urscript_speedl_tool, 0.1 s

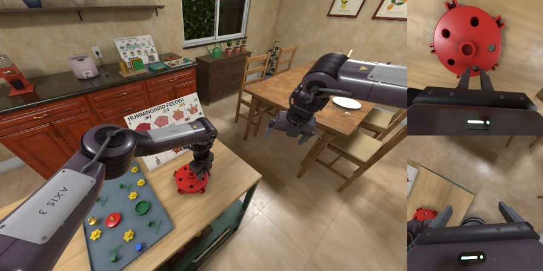R 303 396 430, 9 96 28, 95 1 -32, 110. L -9 615 415, 0 100 0, 65 0 76, 23. Base. Camera 679, 0 66 75, 100 0 0

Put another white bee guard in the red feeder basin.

speedl(in_tool([0.000, 0.000, 0.000, 0.00, 0.00, 0.00]), a=5) # right
rq_move(0) # right
speedl(in_tool([0.122, -0.091, -0.067, -0.01, 0.07, 0.09]), a=5) # left
rq_move(185) # left
set_base([0.000, 0.000, 0.00])
